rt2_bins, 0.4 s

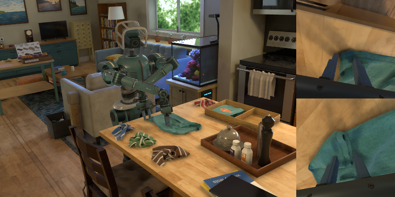R 556 -96 30, 21 -1 -98, -89 42 -20, 32. L 358 -117 18, 24 5 -97, 0 100 5, 32. Base. Camera 1931 -1220 843, -77 55 -33, 59 80 -5

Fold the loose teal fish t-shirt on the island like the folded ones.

0 128 129 124 128 128 128 180 128 128 125 128 128 128 180 128 128 128
